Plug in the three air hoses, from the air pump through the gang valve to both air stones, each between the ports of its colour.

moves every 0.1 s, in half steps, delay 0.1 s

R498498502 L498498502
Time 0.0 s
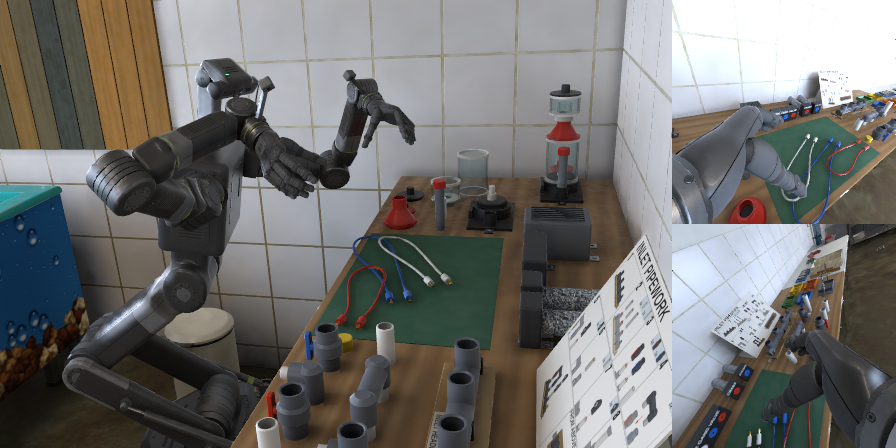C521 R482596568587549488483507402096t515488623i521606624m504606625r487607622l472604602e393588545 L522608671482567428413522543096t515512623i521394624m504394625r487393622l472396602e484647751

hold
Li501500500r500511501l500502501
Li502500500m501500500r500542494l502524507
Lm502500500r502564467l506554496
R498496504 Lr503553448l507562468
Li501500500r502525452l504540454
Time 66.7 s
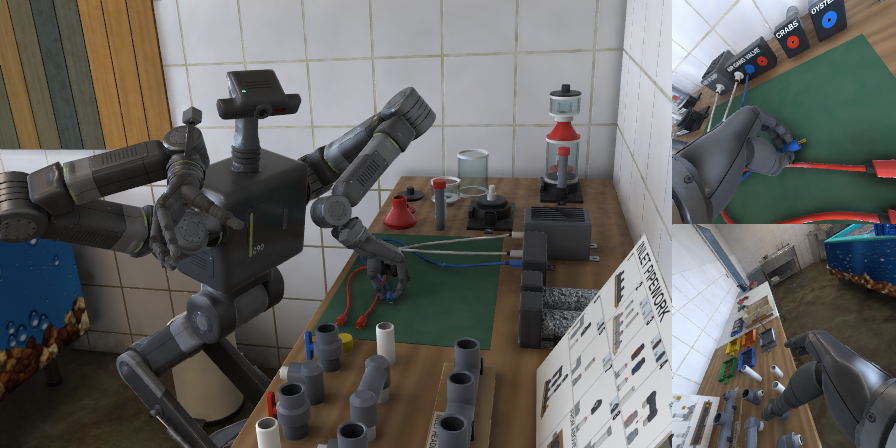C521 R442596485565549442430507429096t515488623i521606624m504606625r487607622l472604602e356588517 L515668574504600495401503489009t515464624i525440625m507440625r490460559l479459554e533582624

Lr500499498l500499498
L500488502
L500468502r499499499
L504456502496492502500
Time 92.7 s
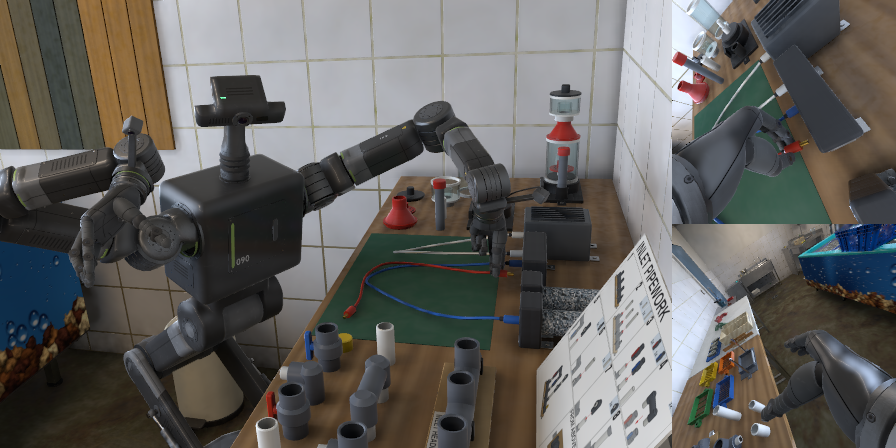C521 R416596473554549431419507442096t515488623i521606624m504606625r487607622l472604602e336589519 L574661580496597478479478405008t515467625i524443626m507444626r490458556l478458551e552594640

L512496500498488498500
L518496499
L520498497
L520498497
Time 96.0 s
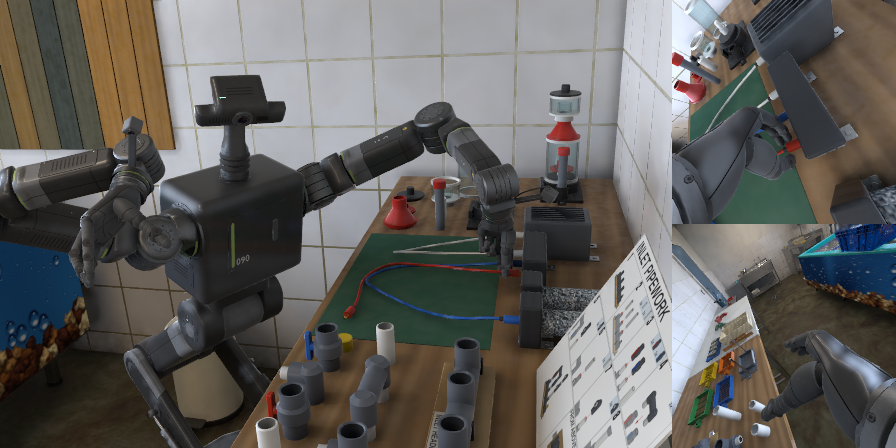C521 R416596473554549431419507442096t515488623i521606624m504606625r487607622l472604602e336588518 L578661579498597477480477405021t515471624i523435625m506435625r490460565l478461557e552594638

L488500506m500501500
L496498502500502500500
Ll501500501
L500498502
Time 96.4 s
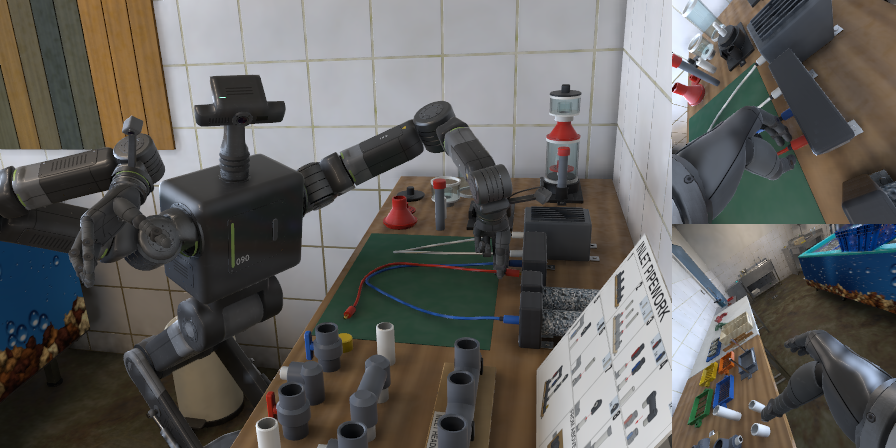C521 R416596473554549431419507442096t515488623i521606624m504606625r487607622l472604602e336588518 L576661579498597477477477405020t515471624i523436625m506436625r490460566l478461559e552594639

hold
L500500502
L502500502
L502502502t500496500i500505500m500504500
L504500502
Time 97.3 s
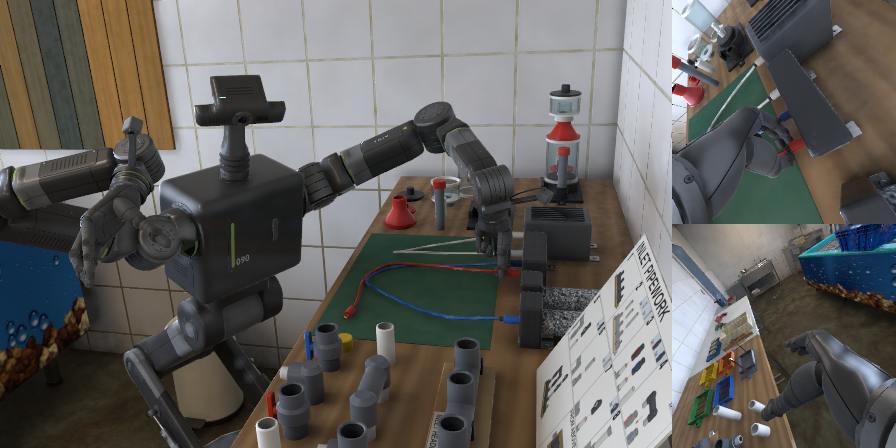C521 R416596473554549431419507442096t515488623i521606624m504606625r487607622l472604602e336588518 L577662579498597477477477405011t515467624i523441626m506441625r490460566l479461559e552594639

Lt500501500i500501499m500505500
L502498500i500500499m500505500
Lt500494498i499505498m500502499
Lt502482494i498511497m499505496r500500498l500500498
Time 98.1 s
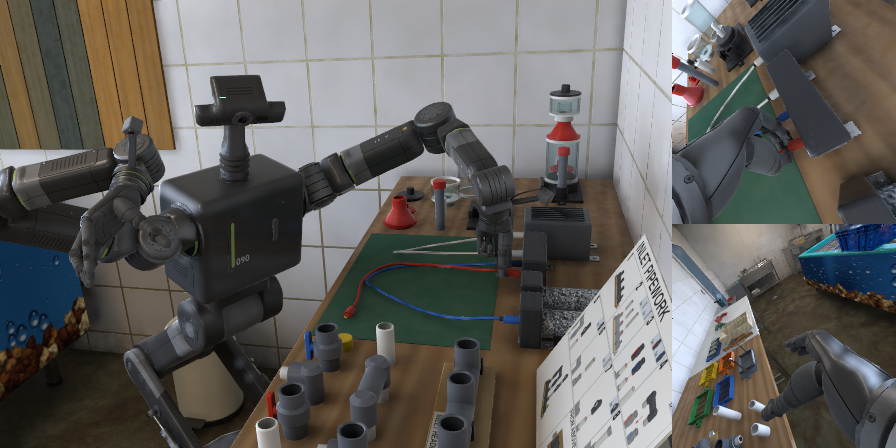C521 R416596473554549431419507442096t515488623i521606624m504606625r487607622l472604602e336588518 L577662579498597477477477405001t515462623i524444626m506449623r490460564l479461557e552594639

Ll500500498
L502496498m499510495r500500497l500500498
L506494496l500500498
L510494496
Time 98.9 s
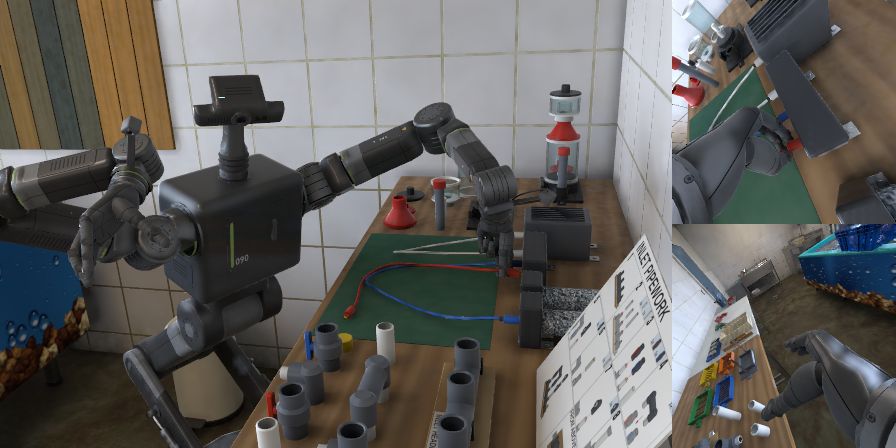C521 R415596473554549431419507442096t515488623i521606624m504606625r487607622l472604602e336588519 L578662579497597478477478405000t514462623i525444626m505449623r490459558l478459552e552595638

L528492493
L528492493
L528492495t508474489r500499499
hold
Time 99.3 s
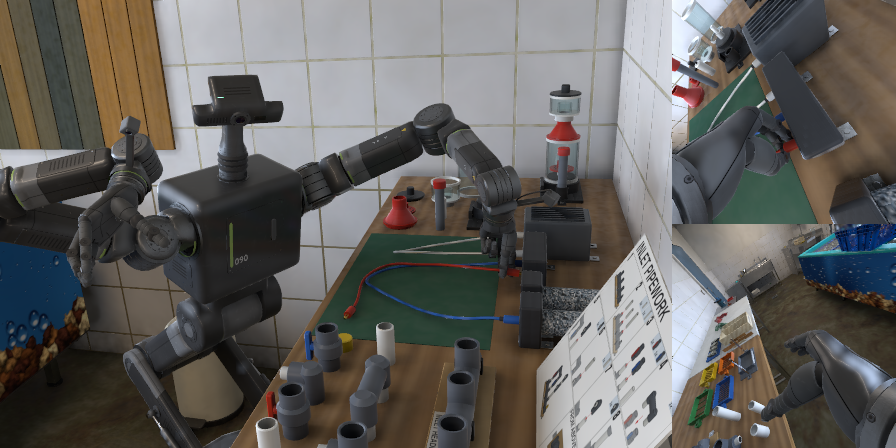C521 R415596473554548431419508442096t515488623i521606624m504606625r487607622l472604602e336588519 L579662578496598478477478405000t508461622i525444626m505449624r490458557l478458551e552595637

L522488497
hold
hold
L522488495i495517493m500511493r499499499
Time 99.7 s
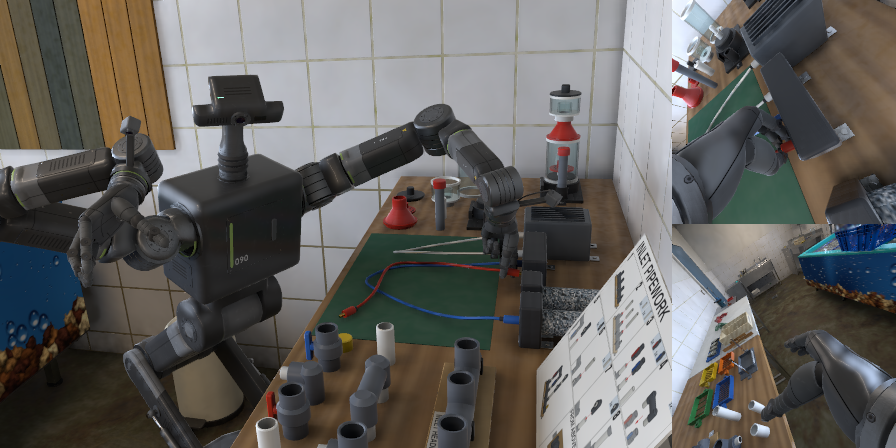C521 R415596473554549431419507442096t515488623i521606624m504606625r487607622l472604602e336588519 L580662578496597478478478405000t505460622i525444626m505449624r490458556l478458551e552595637

L524488493
L526488493
L530488493
L532488491
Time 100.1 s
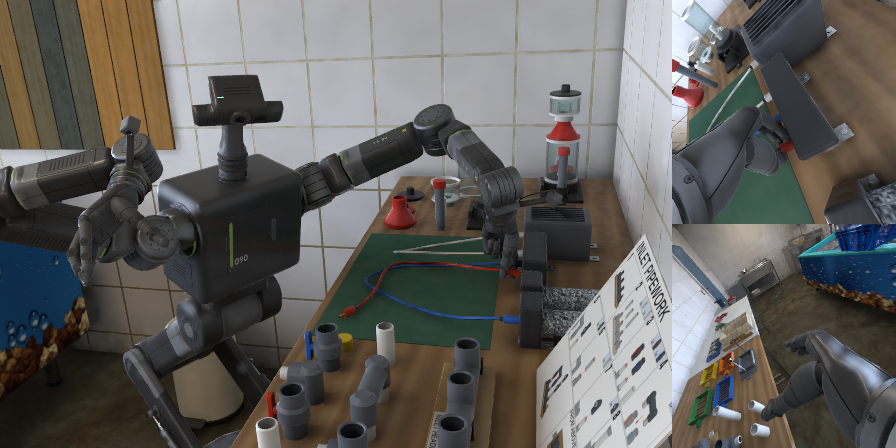C521 R415596473554548431419507442096t515488623i521606624m504606625r487607622l472604602e336588519 L580662578496598478478478405000t505459622i525444626m506449624r489457556l478458551e552595636

Le494488494
L532488493
hold
hold
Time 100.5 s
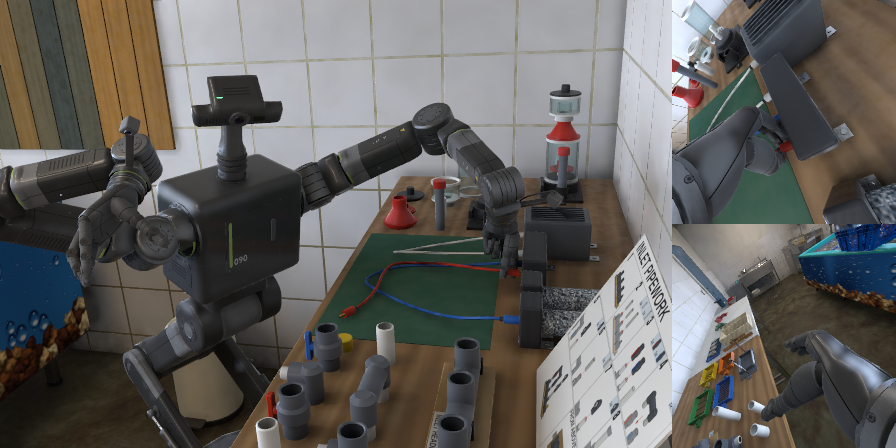C521 R415596473554548431419508442096t515488623i521606624m504606625r487607622l472604602e336588519 L580662578496598478478478405000t504459621i525444626m506449624r489457556l478458551e552595635

L532488491
L532488489
hold
L534486489
hold
L536486489
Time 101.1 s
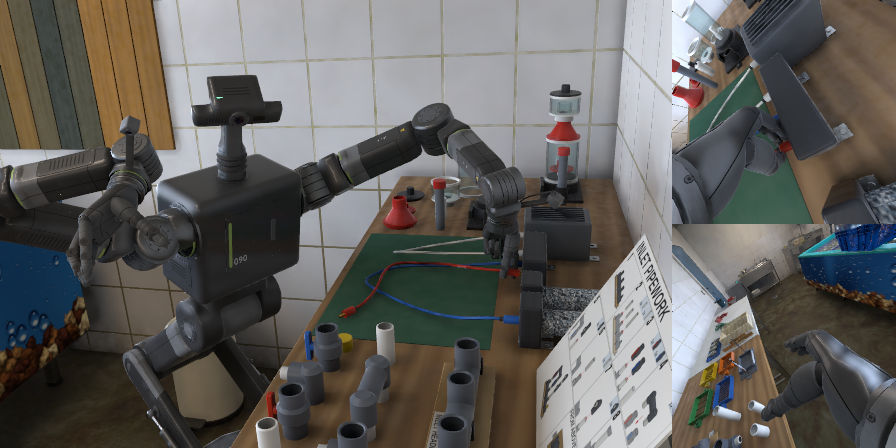C521 R415596473554548431419508442096t515488623i521606624m504606625r487607622l472604602e336588519 L580662578495598479478478405000t503459621i525444626m506448624r489457556l478458551e552595634

hold
L506504498500500500500
hold
hold
hold
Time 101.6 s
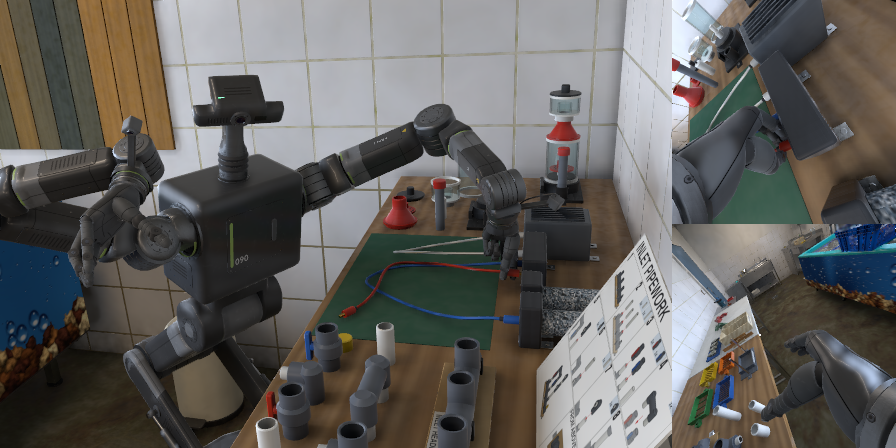C521 R416596473554549431419507442096t515488623i521606624m504606625r487607622l472604602e336588519 L580664578495598479479479405000t504457621i525445626m506449623r489457556l478458551e552595635

hold
L502500500500500500500 B500500500
hold
hold
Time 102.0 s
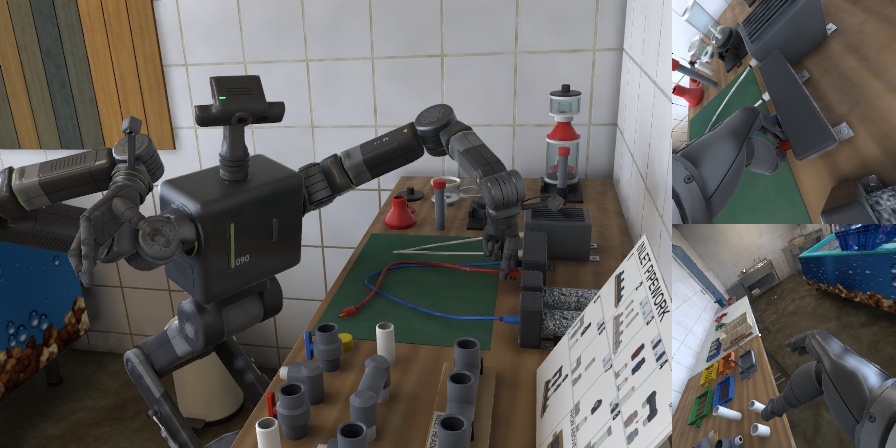C521 R416596473554549431419507442096t515488623i521606624m504606625r487607622l472604602e336589518 L580664578495598479479479405000t505456621i525445626m506450623r489457556l478458551e552595635

hold
hold
L500500502500500500500
hold
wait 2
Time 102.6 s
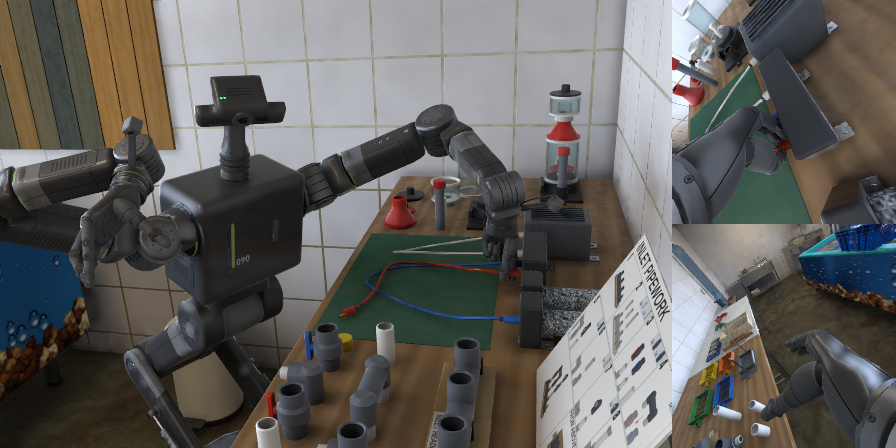C521 R416596473554549431419507442096t515488623i521606624m504606625r487607622l472604602e336589518 L580664578495598479479479405000t506455620i525446625m506451622r489457556l478458551e552595635

L500498502
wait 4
L504496502t511482493i496514495m499507497r500500501
L510492500t510495499i498504498m500498500r500501504l500500501
L512490498498502498500t509511503i500493500m500487502r501502508l500501504
L512490498498502498500t509517504i499487500m500483503r500502505l501502505
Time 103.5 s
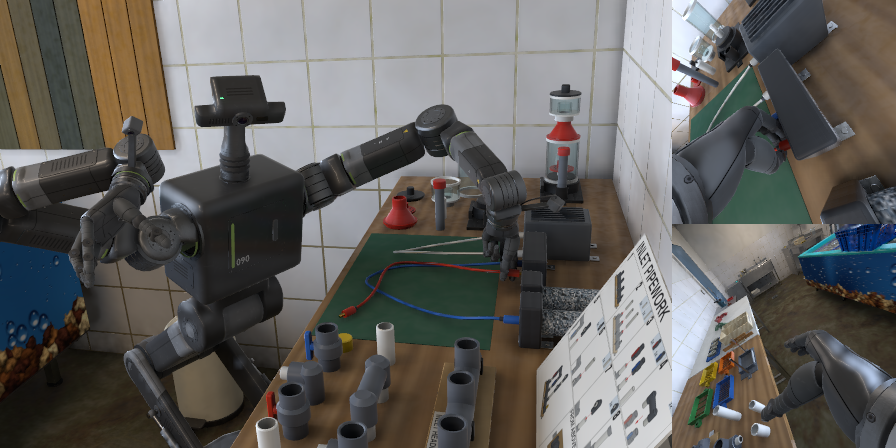C521 R416596473554549431419507442096t515488623i521606624m504606625r487607622l472604602e336589518 L580664578494598480479479405000t506456621i525445626m506449623r490458558l478458552e552595635

Lt510518503i499488499m500483502
Li499491500m500488501r500500502
Lt501504500i500498500m500497500l500500502
Lt499500500r500500502
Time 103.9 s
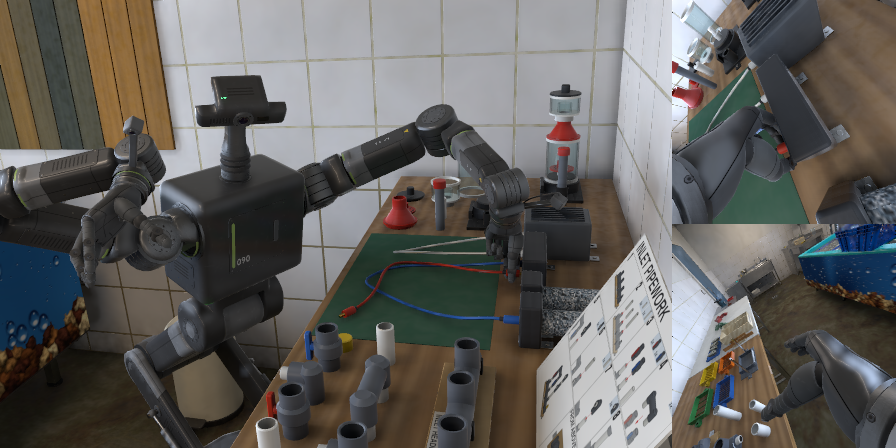C521 R416596473554549431419507442096t515488623i521606624m504606625r487607622l472604602e336589518 L582663577495598479478478405027t516475624i524432625m506432625r490459563l479460556e552595635

Lr500500502l500500502
L496494504t499499500m500502500
L492490506498500498500t500499500
L486488508r500501501l501500501
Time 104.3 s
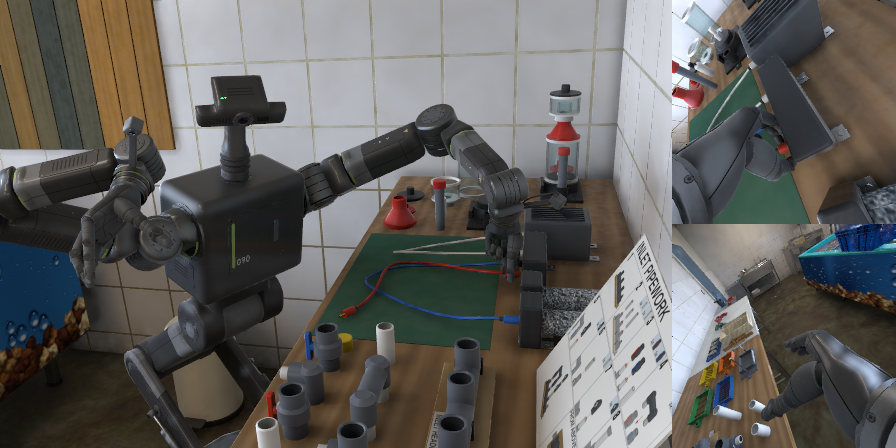C521 R416596473554549431419507442096t515488623i521606624m504606625r487607622l472604602e336589518 L581662578495598479478478405025t515474624i524433625m506433625r490459565l478460559e552595636

L484488507496502496500
L484492507
L486494506498500496500
hold
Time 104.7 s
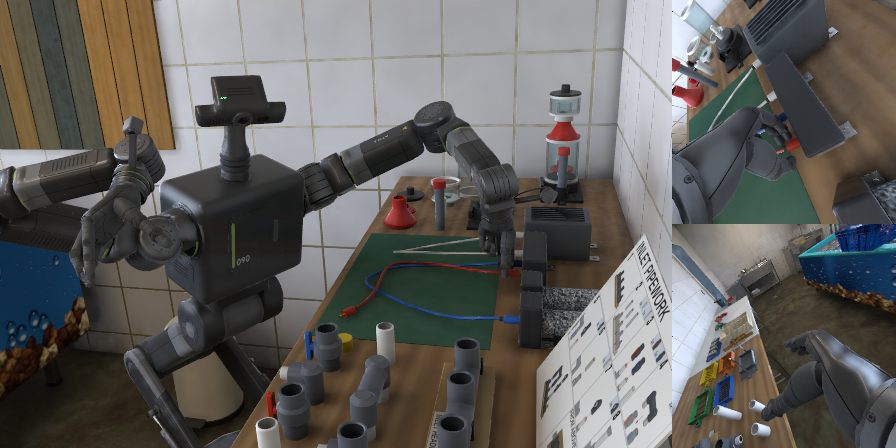C521 R416596473554549431419507442096t515488623i521606624m504606625r487607622l472604602e336589518 L578661579497597477477477405025t515473624i524433625m506433625r490460566l479460559e552594638

hold
hold
L500500506
L500502508t500498500i500503500m500503500
L502500508t500495500i500505500m500505500
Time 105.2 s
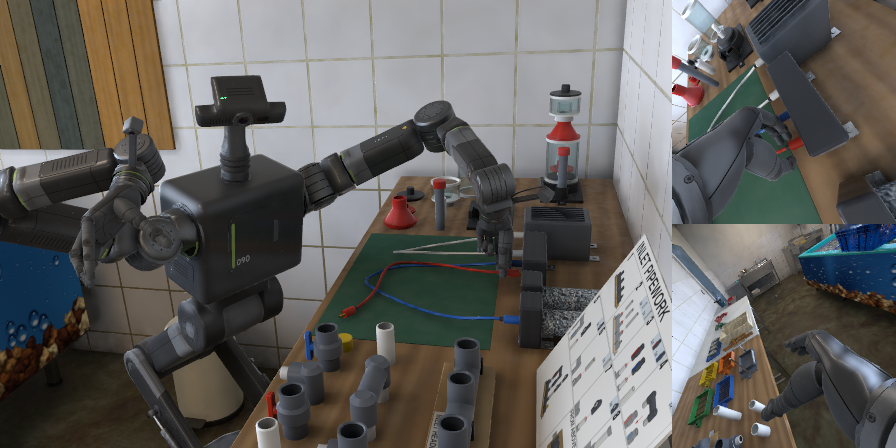C521 R416596473554549431419507442096t515488623i521606624m504606625r487607622l472604602e336589518 L578661579498597477477477405025t515473624i524433625m506433625r490460566l479460559e552593639

Li500505500m500505500
L502498502t500496500i500505500m500505500
Lt500496500i500505500m500505500
Lt500496500i500505500m500505500
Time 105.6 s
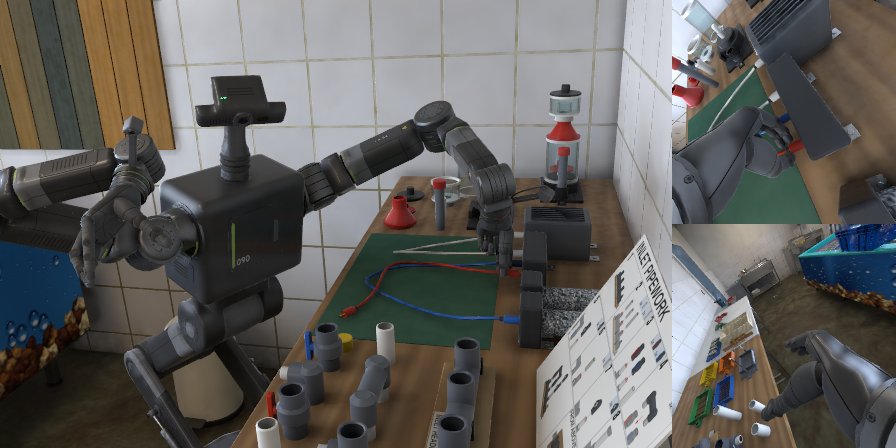C521 R416596473554549431419507442096t515488623i521606624m504606625r487607622l472604602e336589518 L578661580498597477477477405014t515468624i524439626m506439626r490460566l479460559e552594640

L500498500t500496500i500506500m500505500
L502498500t500501500i499501500m500506500
Lm500506500
Li499500499m500506499
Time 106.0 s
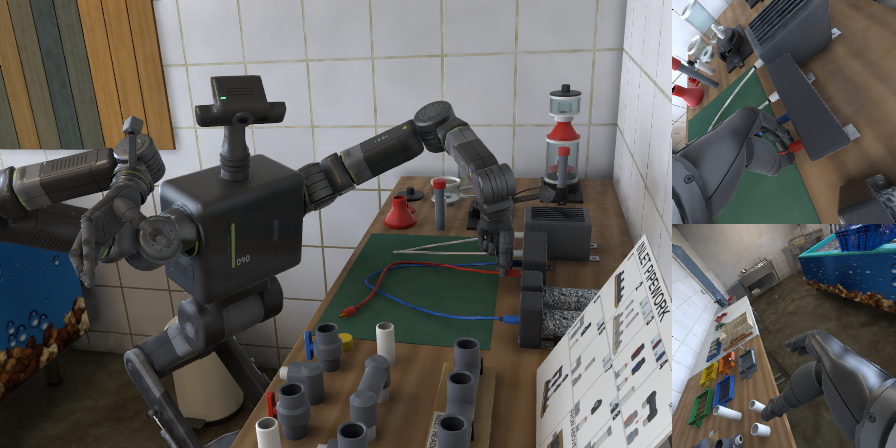C521 R416596473554549431419507442096t515488623i521606624m504606625r487607622l472604602e336589518 L578661580498597477477477405009t514468625i524442626m506445626r490460566l479460559e552594640

Lm500507499
Lt501497500i500502500m500502499
Lt502485496i499507498m500506496r500499498l500500499
Lt503474491i498512496m499510493r500500497l500500497
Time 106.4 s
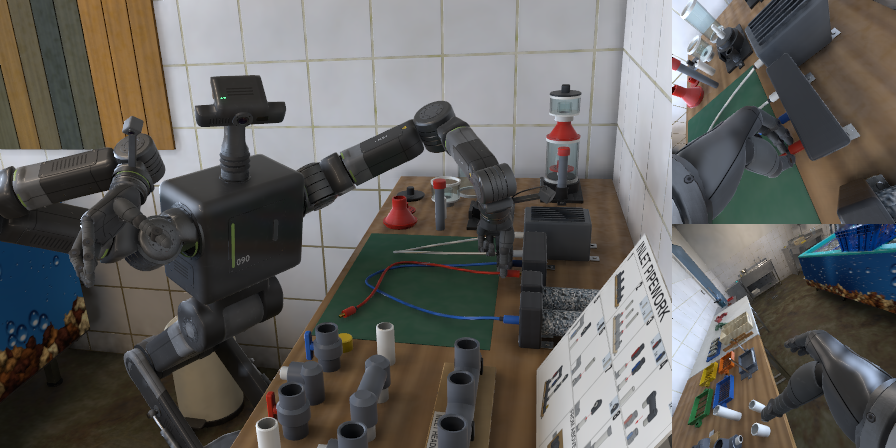C521 R416596473554549431419507442096t515488623i521606624m504606625r487607622l472604602e336589518 L578661580498597477477477405007t514468625i523443625m506449626r490460566l479460559e552594639

L504498500t504467486i497515494m498515491
L506498500t504469487r500500497
L510498498r500500497l501499498
L516498497i498515494l501499498
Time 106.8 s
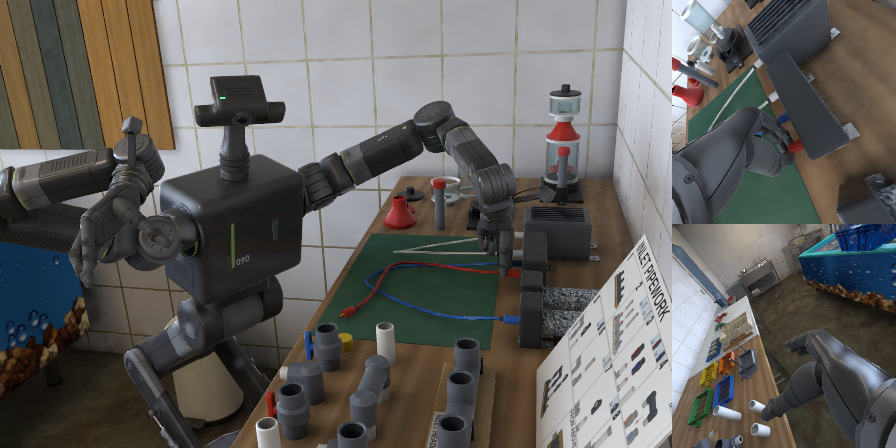C521 R416596473554549431419507442096t515488623i521606624m504606625r487607622l472604602e336589518 L578661579498597477477477405004t514466624i523444625m507449625r490460563l479460556e552594639

L522498497t504469487m497515492r500500497l501499498
L526498495l500500498
L530500495
L534500493t505468486i496515493r500499497l500500498
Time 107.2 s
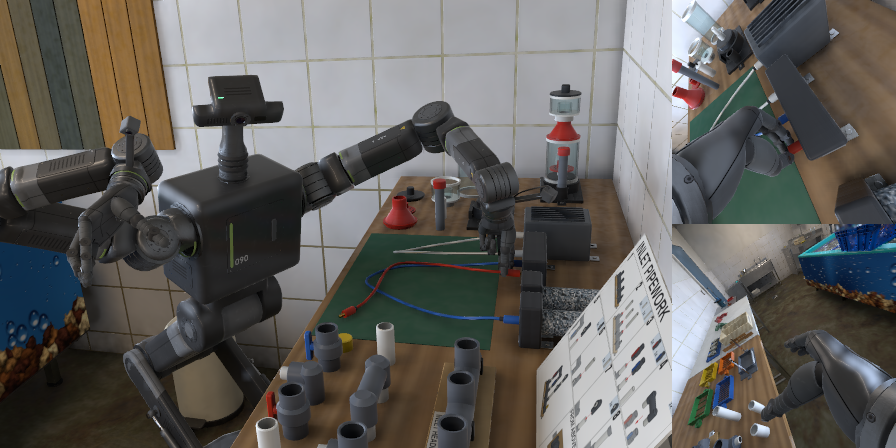C521 R415596473554548431419508442096t515488623i521606624m504606625r487607622l472604602e336589518 L579661579497597478477478405004t513467625i524445625m507450625r490460560l479459554e552594638

L534498491
L532496493
Lm498516491r500499499l500499499
L522496493
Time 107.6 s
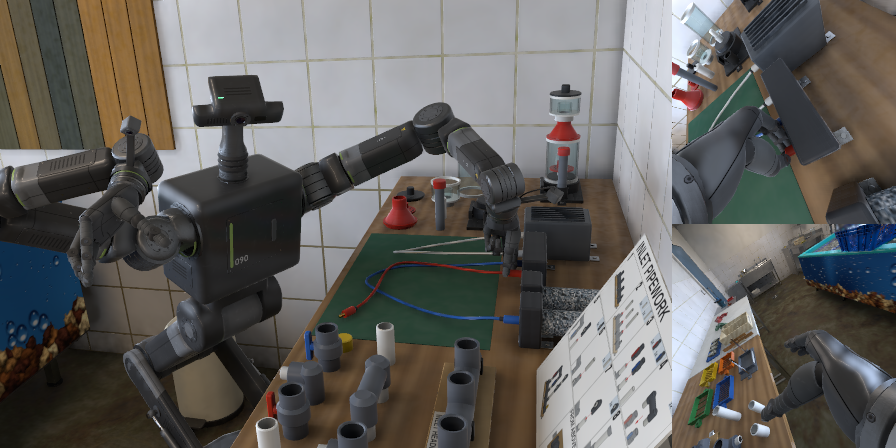C521 R415596473554549431419507442096t515488623i521606624m504606625r487607622l472604602e336588519 L581661579497597478477478405004t506466624i521446625m507448626r490459557l479459552e552595637

hold
Lt512468487i499515494r499499499
L520496495
hold
L514496496
L508498496
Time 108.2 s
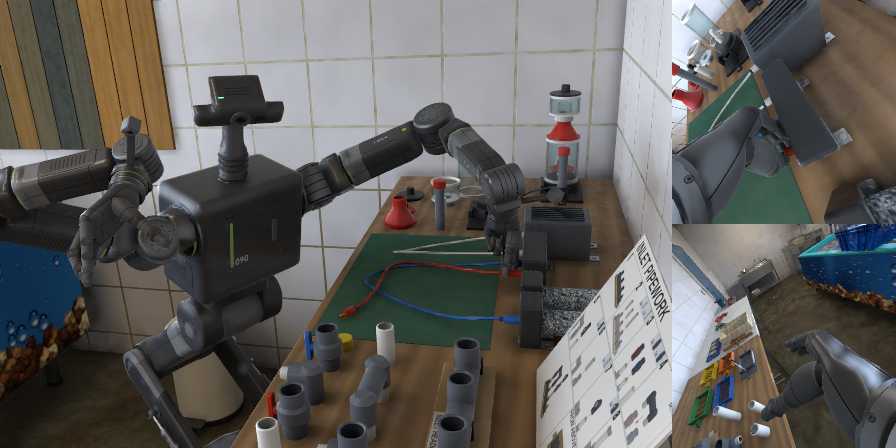C521 R415596473554548431419507442096t515488623i521606624m504606625r487607622l472604602e336588518 L582661579497598478477478405004t505466624i522446625m505448627r490458556l478458551e552595637

L502498498
L498498500m499517490r500499500
L498498498t511477492i499508496m500510493r500500501l501501501
L500498498t509494498i501496499m500495497r500501504l501501504
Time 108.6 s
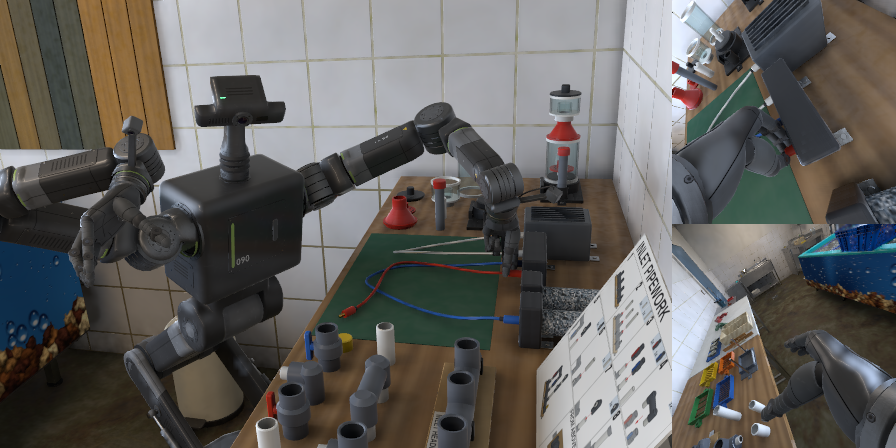C521 R416596473554549431419507442096t515488623i521606624m504606625r487607622l472604602e336589518 L581661579498597477477478405004t507466624i522446625m506448627r490458556l478458551e552594638

L504498498t508506500i501488500m500485499r500501506l501502507
L504496500t508508500i501488500m499485499r500501505
L500484506t508509501i501490501l500500503
L490472512i500496500m500496500r500500502l500500502
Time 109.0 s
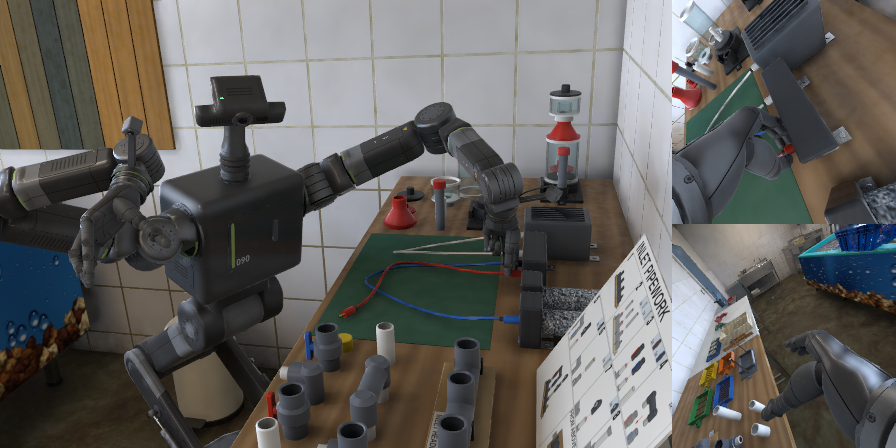C521 R416596473554549431419507442096t515488623i521606624m504606625r487607622l472604602e336589518 L581661578498597477477477405019t513470624i523436625m506436625r490459562l479460557e552594638

L477460515t500501500r500500502
L463456519500502500500i500501500r500500502e487474526
L444456514500510498500t499499500r500500502
L428462508500518496500
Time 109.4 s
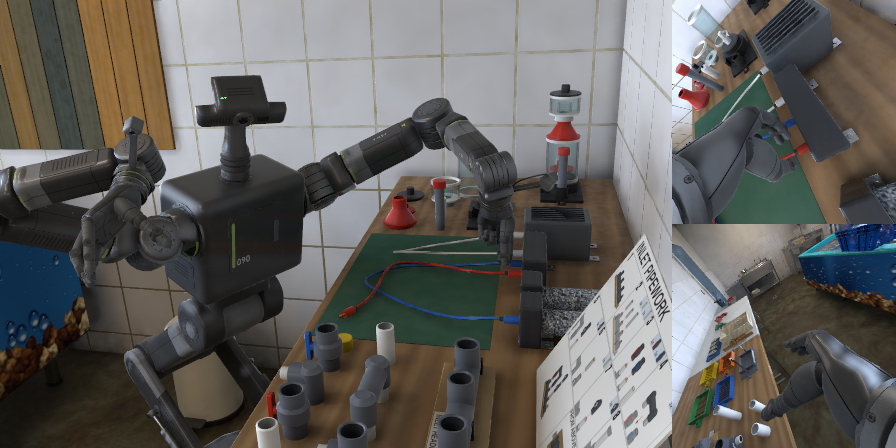C521 R416596473554549431419507442096t515488623i521606624m504606625r487607622l472604602e336589518 L578654581498597477477477406027t516474624i523432625m506432625r490459564l479460559e551591642

L428474498502528494500r500501501
L438488488502534492500
L447496480502538492500
L449496478502538492500
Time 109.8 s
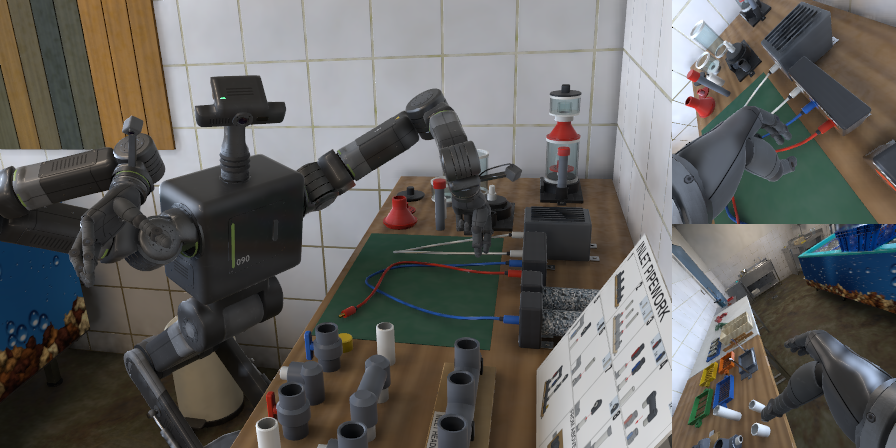C521 R416596473554549431419507442096t515488623i521606624m504606625r487607622l472604602e336589518 L564649581499598478460479411026t515474624i524433625m506432625r490460566l479460559e548587645

L451496480504538492500
L451496480502540492500
L451498480502540492500
L451498480502540492500e490482486
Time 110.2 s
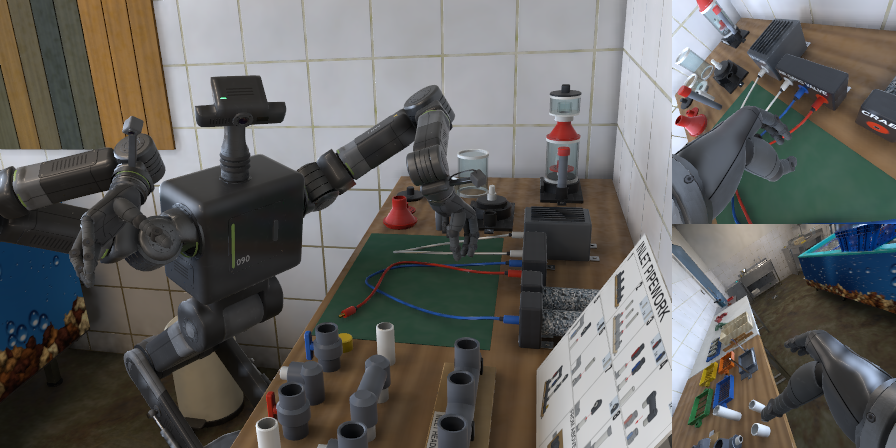C521 R416596473554549431419507442096t515488623i521606624m504606625r487607622l472604602e336589518 L554648577499598480436484424026t515474624i524433625m506432625r490460566l479460559e547585643

L451498482502538492500e489480484
L451496480502538492500
L451496480502538492500
L449498480502540494500
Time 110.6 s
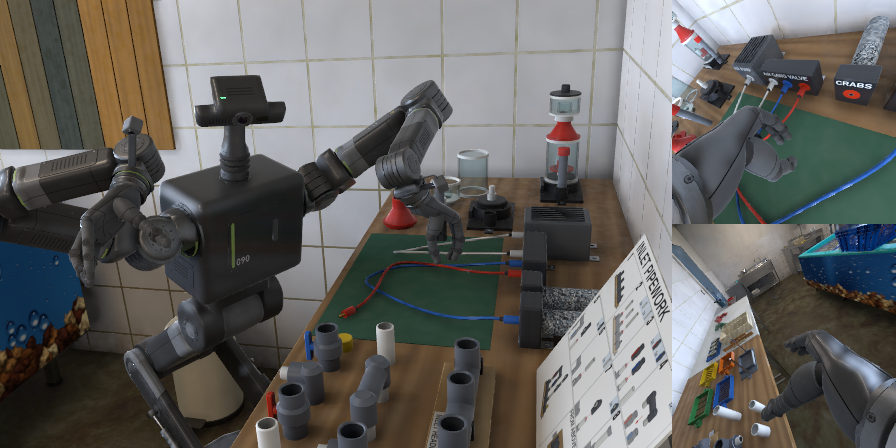C521 R416596473554549431419507442096t515488623i521606624m504606625r487607622l472604602e336588518 L543648572500598483416491447026t515474624i524433625m506432625r490460566l479460559e545580639

L451498482502540494500
L451498482504540494500
L451498480504540494500
L451500480502540494500e487484478
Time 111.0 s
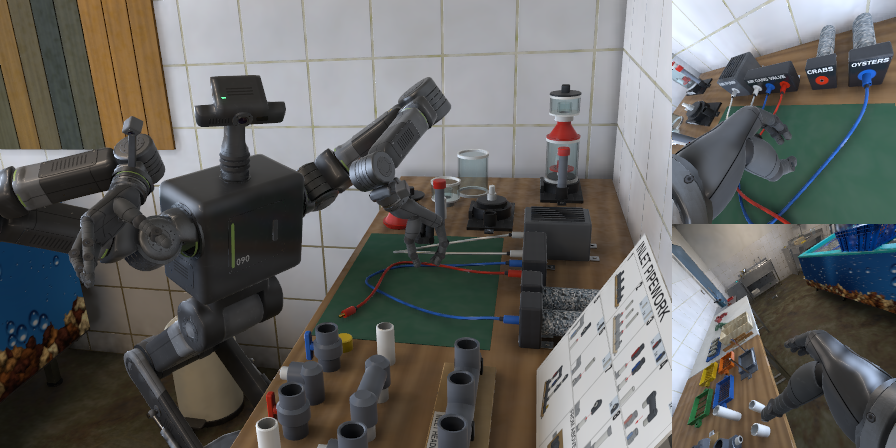C521 R416596473554549431419507442096t515488623i521606624m504606625r487607622l472604602e336589518 L533648568500599485404496472026t515474624i524433625m506432625r490460566l479460559e543578634

L451500480502540494500
L451500480502540494500
L451502480502540494500
L453504482502538496500
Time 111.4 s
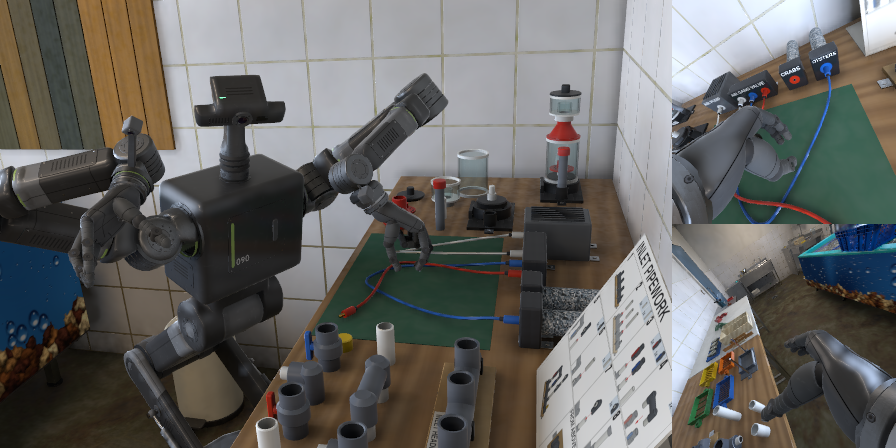C521 R416596473554549431419507442096t515488623i521606624m504606625r487607622l472604602e336588518 L524648565501599487400500496026t515474624i524433625m506432625r490460566l479460559e541576631

L453506482504540496500
L453506482504540496500
L455506483502540494500e489492478
L455506481502540496500e489492478
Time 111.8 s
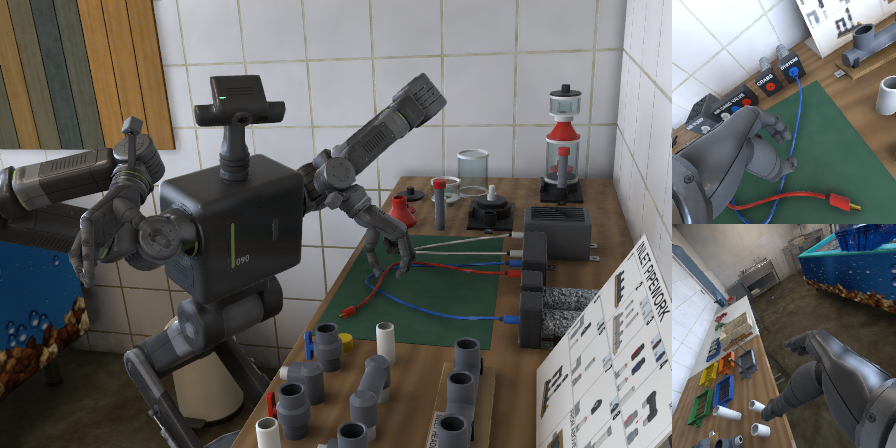C521 R416596473554549431419507442096t515488623i521606624m504606625r487607622l472604602e336588518 L514649561501599489403503523026t515474624i524433625m506432625r490460566l479460559e540575626

L453506482502540496500
L453506482502540496500
L455508483502538496500
L457508483504538498500
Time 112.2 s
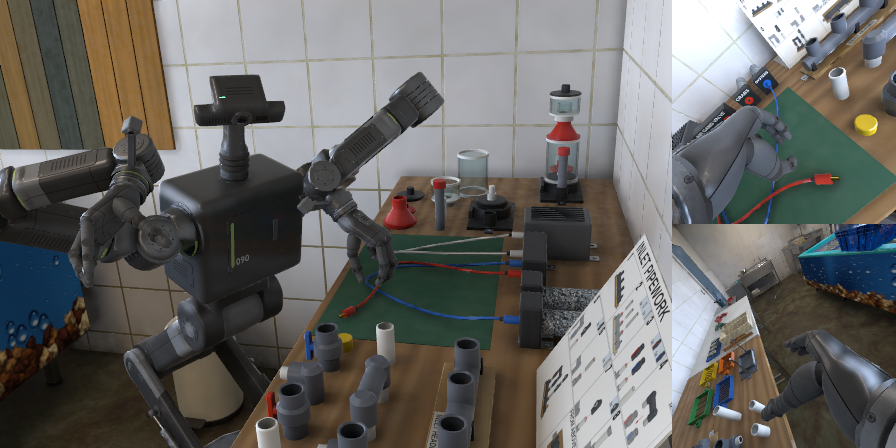C521 R416596473554549431419507442096t515488623i521606624m504606625r487607622l472604602e336588518 L505651557502600491413506549026t515474624i524433625m506432625r490460566l479460559e538574621

L460506485504532498500
L470502489502526498500
L482502495500516498500
L494500500
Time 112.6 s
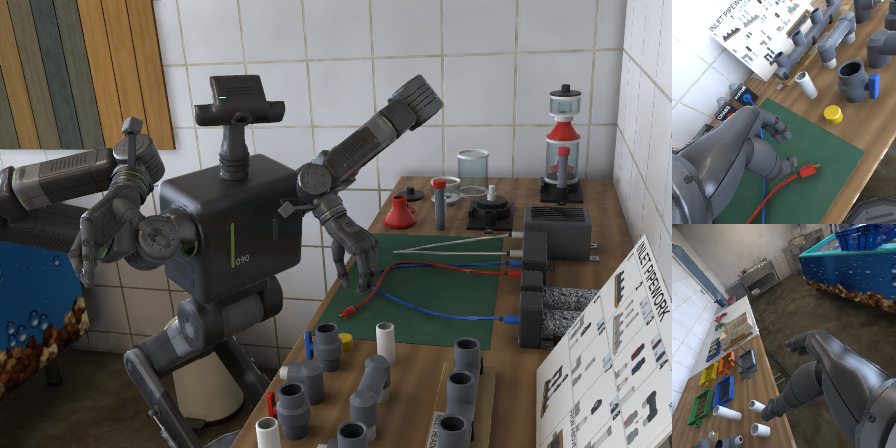C521 R416596473554549431419507442096t515488623i521606624m504606625r487607622l472604602e336588518 L497652554502600493426506567026t515474624i524433625m506432625r490460566l479460559e537575616

hold
hold
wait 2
L504498502
hold
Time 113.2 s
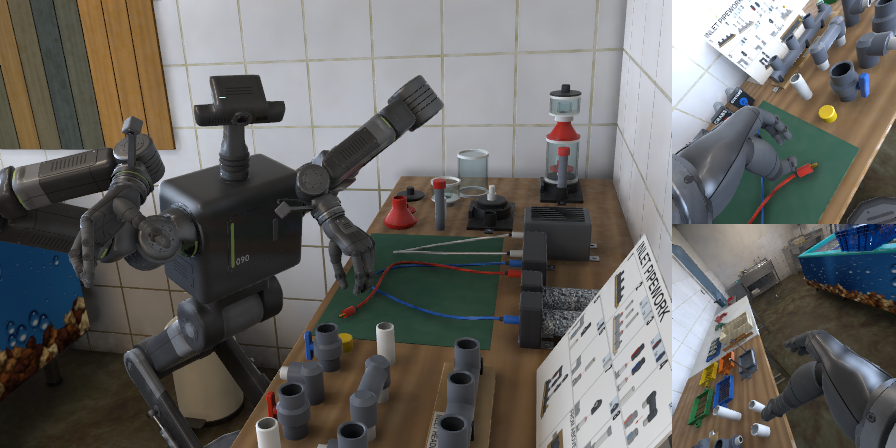C521 R416596473554549431419507442096t515488623i521606624m504606625r487607622l472604602e336588518 L496652553502600493428507569026t515474624i524433625m506432625r490460566l479460559e537575616

hold
hold
B500501500
B496508500
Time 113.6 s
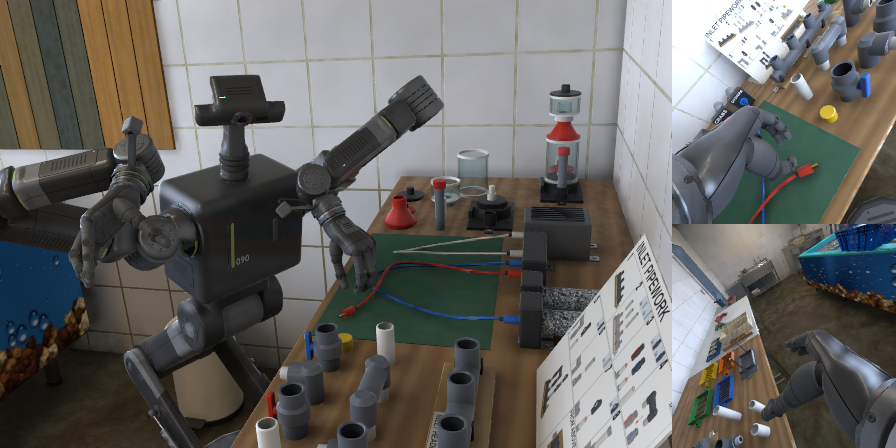C521 R416596473554549431419507442096t515488623i521606624m504606625r487607622l472604602e336588518 L496652553502600493428507569026t515474624i524433625m506432625r490460566l479460559e537575616

B489520501
L504498508 B485529502
B486528502
B491516501
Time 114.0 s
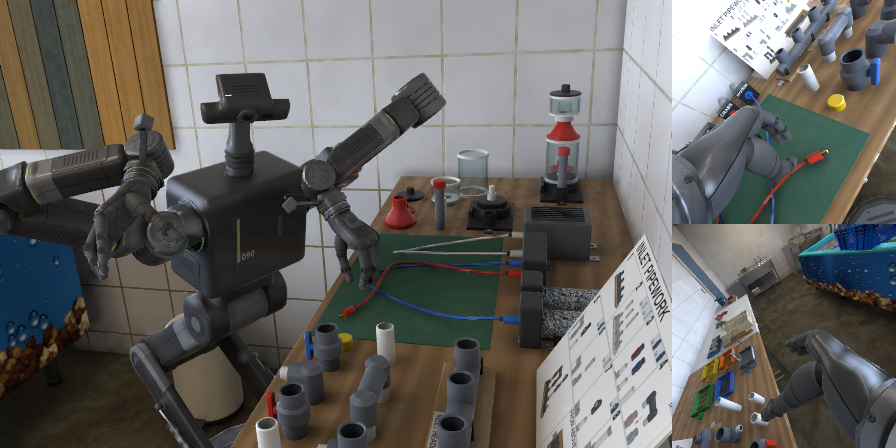C521 R420596482554549431419507441096t515488623i521606624m504606625r487607622l472604602e339587526 L500652563502600493428507569026t515474624i524433625m506432625r490460566l479460559e540575625

hold
hold
L494500486502500500500
hold
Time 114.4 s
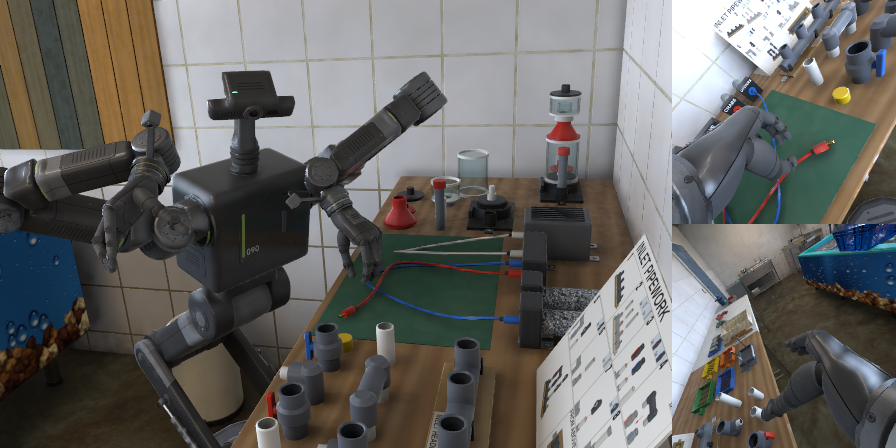C521 R420596484554549432419508442096t515488623i521606624m504606625r487607622l472604602e340589530 L500652565502600493428506569026t515474624i524433625m506432625r490460566l479460559e541575629

hold
hold
hold
hold
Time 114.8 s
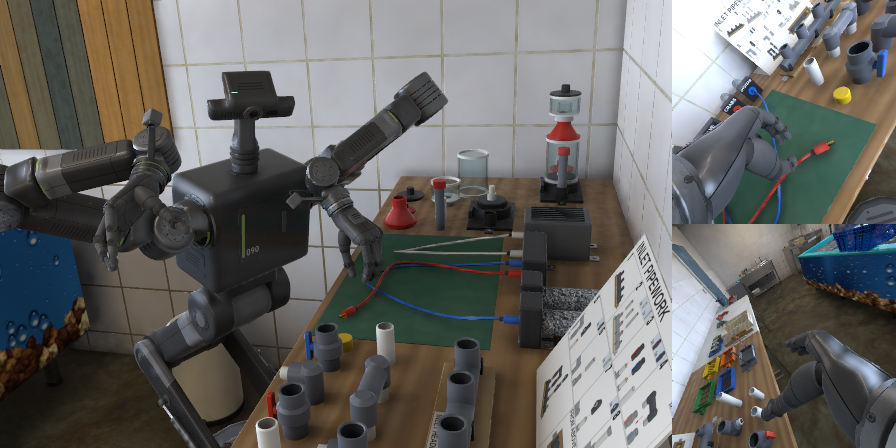C521 R421595485554549431419507441096t515488623i521606624m504606625r487607622l472604602e340588530 L500652566502600493428506569026t515474624i524433625m506432625r490460566l479460559e541575629

hold
hold
L494516494500500502500
L487534484502500504500
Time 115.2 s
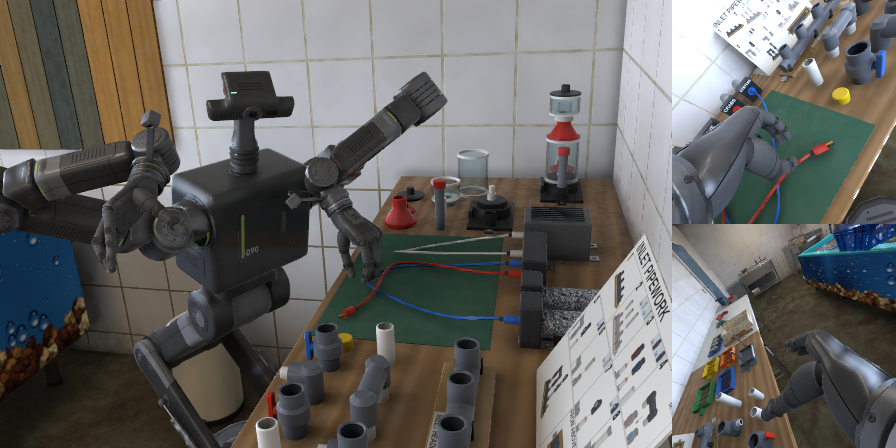C521 R420596485554549431419507441096t515488623i521606624m504606625r487607622l472604602e340588530 L500652566502600493428506569026t515474624i524433625m506432625r490460566l479460559e541575629

L479548475
L479552473502500504500
L485546479
L492538490
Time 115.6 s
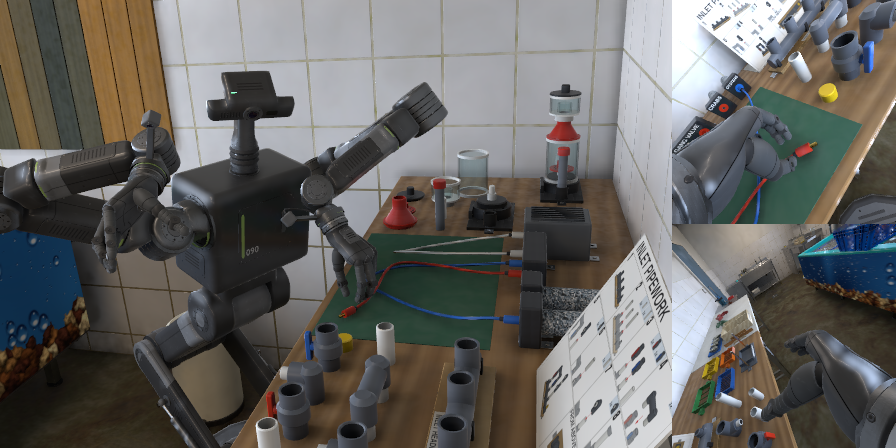C521 R420596484554549432419507441096t515488623i521606624m504606625r487607622l472604602e340588530 L496662561499600494428503569026t515474624i524433625m506432625r490460566l479460559e539579619

L496528498
L500522502t500498500i500503500m500502500
L500514502t500496500i500505500m500505500
L500508502i500505500
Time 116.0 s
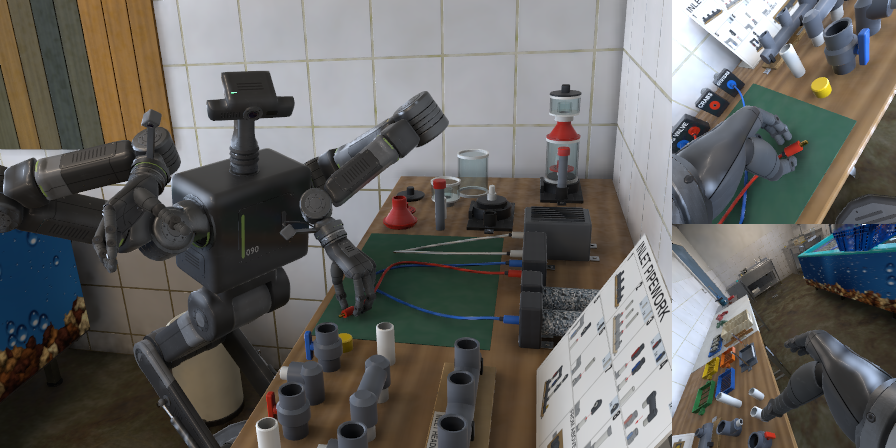C521 R420596485554549431419507441096t515488623i521606624m504606625r487607622l472604602e340588530 L495668560499600494428503569024t516473624i524434625m506433625r490460566l479460559e539583613

Lt499496500i500505500m500505500
Lt500496500i500505500m500505500
L502500502i500505500m500505500
Lt500495500i500505500m500505500
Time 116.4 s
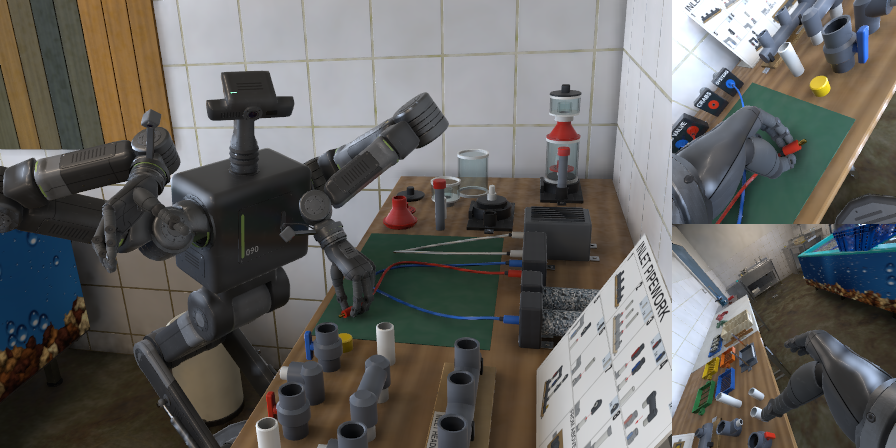C521 R420596485554549431419507441096t515488623i521606624m504606625r487607622l472604602e340588530 L495668560499600494428503569015t515470625i524440626m506440625r490460566l479460559e539584612

L504500502500498500500t500494500m500505500
Lt500498500i500501500m500501500
Lt500488497i499505498m499504498r500500499l500500499
L502502502500500500500t501479492i498510496m499508495r500500497l500500497
